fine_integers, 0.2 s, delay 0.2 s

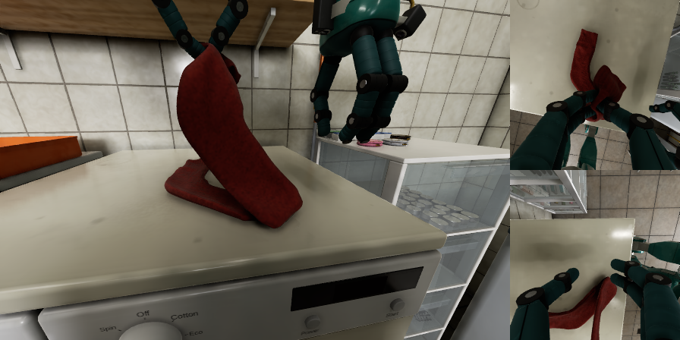R 397 -164 104, 0 -1 -100, -100 -3 0, 45, tips 0 -32 146, 12 31 147, -12 30 146. L 430 3 193, 28 -1 -96, 18 -98 6, 0, tips 0 9 145, 12 -3 147, -12 -3 146. Base. Head -10 18. Camera 190 -16 119, 94 -16 -31, -17 -99 0
39685,-16366,10397,22500,-21821,74,4509,0,-3184,14553,1151,3063,14668,-1152,3005,14621,43023,337,19306,30602,2924,4330,0,0,934,14470,1152,-323,14731,-1152,-281,14563,0,0,0,-1730,3132

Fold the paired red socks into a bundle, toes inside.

39691,-16369,10390,22499,-21818,72,4499,0,-3230,14554,1152,3009,14665,-1152,3017,14615,46229,1918,15975,30764,2797,3801,0,0,-1709,12827,1152,2068,13352,-1151,1640,13437,-4,-1,0,-1727,3125
